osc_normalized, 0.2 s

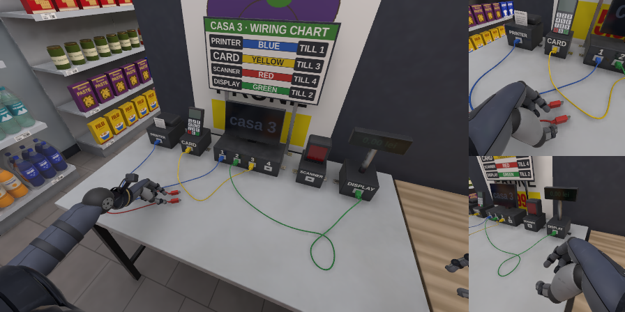R 441 -332 178, -3 65 -76, 98 17 10, 15, tips 14 26 124, 15 68 125, 7 43 74, -10 40 66, -21 39 59. L 468 446 45, 36 -53 -77, -80 -60 4, 13, tips 14 -27 124, 15 -67 125, 7 -44 74, -10 -40 66, -21 -39 59. Base. Head 22 40. Camera 129 32 632, 71 29 -64, 38 -93 0

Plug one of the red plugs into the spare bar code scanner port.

[0.000, 0.000, 0.000, 0.000, 0.000, 0.000, 0.69, 0.000, 0.000, 0.000, 0.000, 0.000, 0.000, 0.000, 0.000, 0.000, 0.000, 0.000, 0.000, 0.000, 0.000, 0.000, 0.061, -0.068, -0.107, -0.008, -0.016, -0.020, 0.72, 0.000, 0.000, 0.000, 0.000, 0.000, 0.000, 0.000, 0.000, 0.000, 0.000, 0.000, 0.000, 0.000, 0.000, 0.000, 0.000, 0.000, 0.000, 0.000, 0.000]
